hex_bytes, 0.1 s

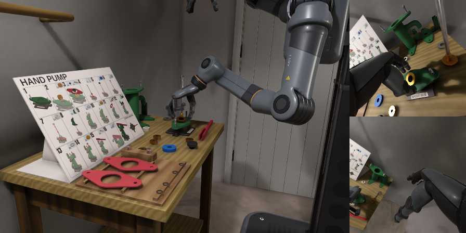R 114 -157 1181, 0 100 0, -91 0 41, 96, tips 17 -13 122, 29 106 123, 6 107 125, -18 107 121. L 31 265 1012, -2 100 2, 100 3 -9, 51, tips 17 -13 124, 27 -80 125, 6 -81 125, -13 -40 66. Base. Camera 326, 0 26 97, 100 -1 0

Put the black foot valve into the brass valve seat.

8008008008008008000008008008008008008008008008008008008008017FC78280080080077E800800800800800800800800800800800800800800800
